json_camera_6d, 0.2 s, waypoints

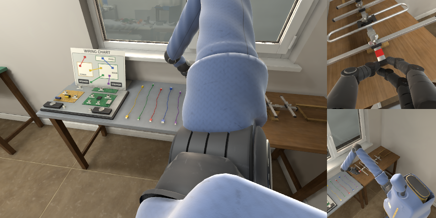R 272 -61 973, 60 72 36, -53 69 -49, 0, tips 0 -12 175, 15 21 178, -15 -3 172. Base. Head -63 40. Camera 652, 0 -76 -65
{"arm": {"position": [0.272, -0.061, 0.973], "rotation": [0.596, -0.101, -0.797, -0.535, 0.691, -0.487], "gripper": 0.000, "thumb": [0.000, -0.012, 0.175], "index": [0.015, 0.021, 0.178], "middle": [-0.015, -0.003, 0.172]}, "base": [0.000, 0.000, 0.000], "head": [-1.099, 0.694]}

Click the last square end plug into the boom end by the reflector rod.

{"arm": {"position": [0.272, -0.059, 0.972], "rotation": [0.582, -0.103, -0.806, -0.540, 0.692, -0.479], "gripper": 0.000, "thumb": [0.000, 0.011, 0.162], "index": [0.015, -0.006, 0.168], "middle": [-0.015, -0.010, 0.168]}, "base": [0.000, 0.000, 0.001], "head": [-1.095, 0.695]}
